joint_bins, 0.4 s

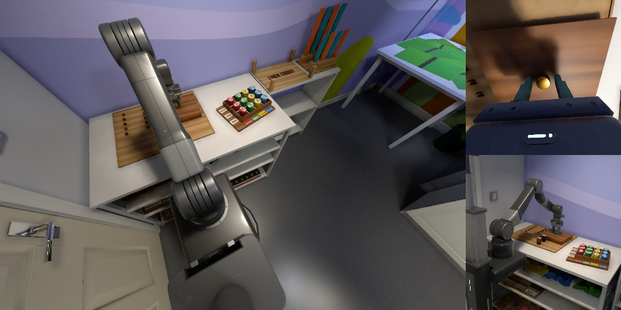R joints -1 63 58 0 59 5, 707 -49 65, 0 0 -100, -7 -100 0, 46. Torso joints 534. Base. Camera -106 -30 720, 46 -23 -86, -44 -90 0

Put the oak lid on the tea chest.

128 128 128 128 128 128 1 128 128 128 128
